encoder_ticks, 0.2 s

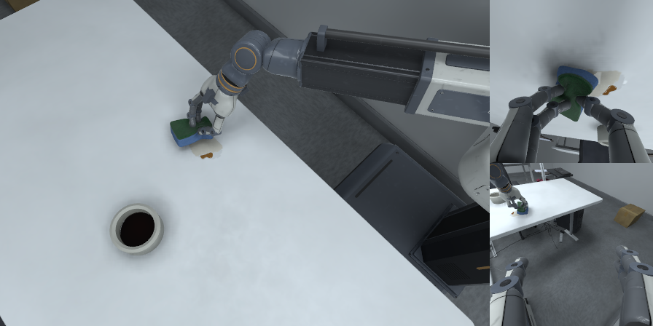R joints 3 86 15 53 -60 11, 604 -29 216, 49 66 -56, 83 -55 8, 126, tips 0 -75 146, 12 74 147, -12 74 147. L joints 27 77 164 -22 -55 -28, 608 536 41, 20 45 -87, -97 21 -12, 12, tips 0 16 144, 12 -19 147, -12 -7 144. Torso joints 616. Camera 270 745 726, 25 -30 -92, -68 -73 5
2081,3024,15,2646,1364,2173,126,0,-75,146,12,74,147,-12,74,147,2353,2923,164,1796,1420,1733,12,0,16,144,12,-19,147,-12,-7,144,616

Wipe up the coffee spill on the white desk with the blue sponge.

2081,3024,15,2646,1364,2173,126,0,-75,146,12,74,147,-12,74,147,2342,2916,140,1791,1424,1747,0,0,10,142,12,-11,144,-12,-8,144,616
